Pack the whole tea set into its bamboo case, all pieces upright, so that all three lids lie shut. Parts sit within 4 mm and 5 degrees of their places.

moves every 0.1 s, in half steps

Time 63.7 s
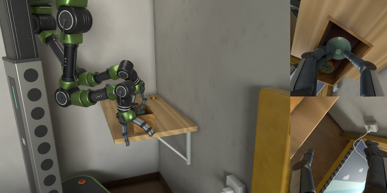C515 R487620508546586479578450464126t500425646i512574647m488574647e398577549 L486603567499600500575501566024t500521645i512480647m488480647e398562596

L498472499
L497470501i500499500
L497472501
hold
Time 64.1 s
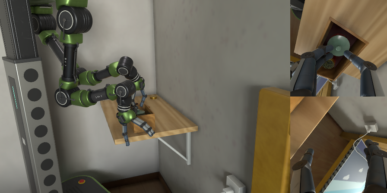C515 R487620509546586479578450464126t500425646i512574647m488574647e398577549 L486599567500600500575501566026t500522645i512479647m488479647e399562596

L497490501
L497496501
hold
hold
L499484506
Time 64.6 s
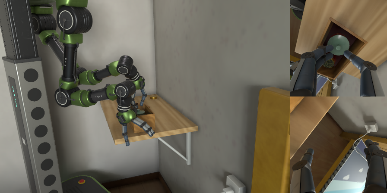C515 R487620508546586479578450464126t500425646i512574647m488574647e398577549 L486598567499600500575501566026t500522645i512479647m488479647e399562596

L502470519501498498500t500504500i500496500m500496500
L507468548t500513500i500488500m500488500
L513480581500494500500t500517500i500483500m500483500
L516498609500494500500
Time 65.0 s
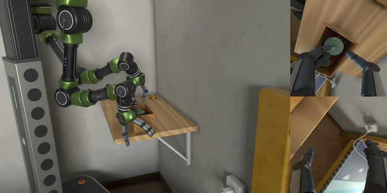C515 R487620508546586480578450464126t500425646i512574647m488574647e398577549 L487594574500600500575500567045t500532646i512470647m488470647e399562598

L521510625500492500500
L523516631500492500500
L522518633500490500500
L522518633501490498500
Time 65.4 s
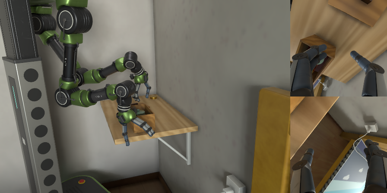C515 R487620509546586480578450464126t500425646i512574647m488574647e398577549 L491596596499600500571501570060t500539645i512462647m488462647e400564607

L522518633501492498500
L522520633501492498500
L521520634501492498500
L521520634500492500500
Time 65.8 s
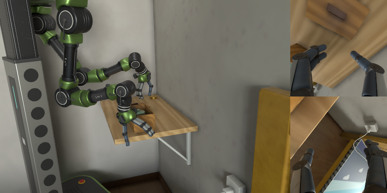C515 R487620509546586480578450464126t500425646i512574647m488574647e398577549 L496600619500600500567500574060t500539645i512462647m488462647e400565616

L524518633501492498500
L524518633501492498500
L522518633501490498500
L522518633501490498500
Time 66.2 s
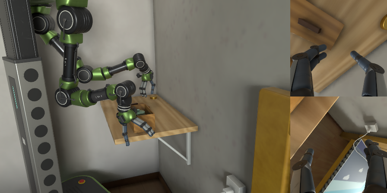C515 R487620509546586480578450464126t500425646i512574647m488574647e398577549 L500604642500600499564500577060t500539645i512462647m488462647e404563625

L522518633501492498500
L524518633501492498500
L522518633501492498500
L520516627501492498500
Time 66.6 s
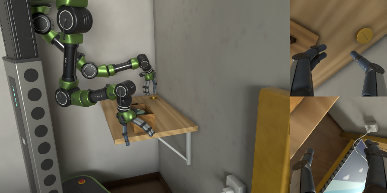C515 R487620509546586480578450464126t500425646i512574647m488574647e398577549 L504607666500600499559501580060t500539645i512462647m488462647e409558635

L518514619501492498500
L514512595
L510508568503496499500
L506504537
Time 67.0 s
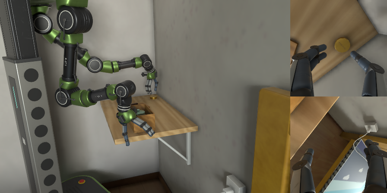C515 R487620509546586479578450464126t500425646i512574647m488574647e398577549 L507610683500600499556500583060t500539645i512462647m488462647e415551643

hold
L498498504
hold
hold
hold
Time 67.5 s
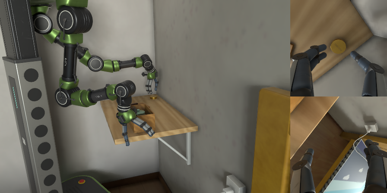C515 R487620509546586479578450464126t500425646i512574647m488574647e398577549 L508610686500600500556499583060t500539645i512462647m488462647e416550644

hold
hold
L496500498
hold
hold
L498498499
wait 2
L498514499
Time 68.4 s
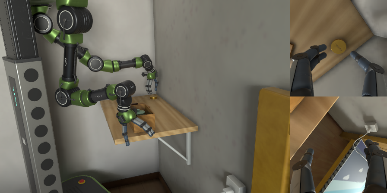C515 R487620509546586479578450464126t500425646i512574647m488574647e398577549 L508610685500600500556499583060t500539645i512462647m488462647e415550644

L501530498497498501500
L501542498
L503542499
L501536498
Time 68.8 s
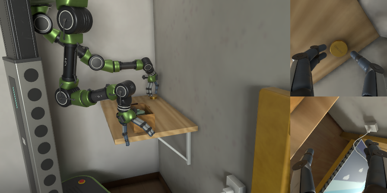C515 R487620509546586479578450464126t500425646i512574647m488574647e398577549 L508616685500600499555501583060t500539645i512462647m488462647e417548644

L498530499t500496500i500504500m500504500
L498520499t500495500i500505500m500505500
L498510499t500495500i500505500m500505500
Lt500495500i500505500m500505500
